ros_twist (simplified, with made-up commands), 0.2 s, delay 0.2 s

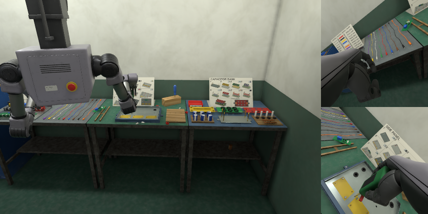R 583 -349 985, 1 1 -100, 100 8 1, 35, tips 17 21 124, 23 71 125, 5 71 125, -13 68 121, -32 65 109. L 460 310 1007, 0 0 -100, -100 0 0, 9, tips 15 -30 108, 22 -63 110, 5 -44 74, -11 -40 66, -27 -38 59. Base. Camera -1051 -267 1599, 90 -19 -40, -21 -98 -1

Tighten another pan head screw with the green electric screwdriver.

right_twist: {linear: {x: -0.015, y: 0.094, z: -0.005}, angular: {x: 0.01, y: 0.02, z: -0.64}}
right_gripper: {position: 0.020}
right_thumb: {thumb_x: 0.000, thumb_y: 0.000, thumb_z: 0.000}
right_index: {index_x: 0.000, index_y: 0.000, index_z: 0.000}
right_middle: {middle_x: 0.000, middle_y: 0.000, middle_z: 0.000}
right_ring: {ring_x: 0.000, ring_y: 0.000, ring_z: 0.000}
right_little: {little_x: 0.000, little_y: 0.000, little_z: 0.000}
left_twist: {linear: {x: 0.000, y: 0.000, z: 0.000}, angular: {x: 0.00, y: 0.00, z: 0.00}}
left_gripper: {position: 0.009}
left_thumb: {thumb_x: 0.000, thumb_y: 0.000, thumb_z: 0.000}
left_index: {index_x: 0.000, index_y: 0.000, index_z: 0.000}
left_middle: {middle_x: 0.000, middle_y: 0.000, middle_z: 0.000}
left_ring: {ring_x: 0.000, ring_y: 0.000, ring_z: 0.000}
left_little: {little_x: 0.000, little_y: 0.000, little_z: 0.000}
cmd_vel: {linear: {x: 0.000, y: 0.000}, angular: {z: 0.00}}
